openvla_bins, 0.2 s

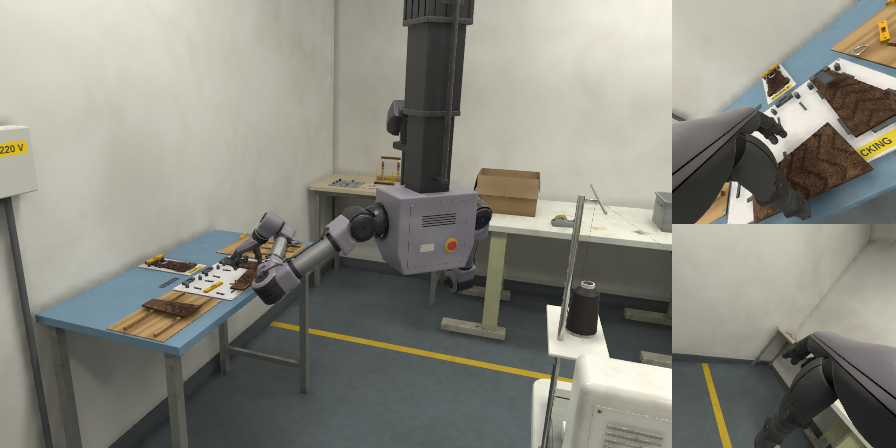R 373 -6 2342, -18 72 67, -31 -69 66, 96, tips 15 -12 123, 26 105 124, 5 106 125, -16 106 122, -40 102 103. L -337 168 1980, -1 96 28, 96 9 -27, 88, tips 15 5 125, 25 -98 126, 5 -98 126, -11 -40 66, -27 -38 60. Base. Camera 773, 1 -96 -28

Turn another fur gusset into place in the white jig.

128 128 128 128 128 128 255 128 128 128 128 128 128 128 128 128 128 128 128 128 128 128 128 140 131 128 128 129 235 128 128 128 128 128 128 128 128 128 128 128 128 128 128 128 128 128 128
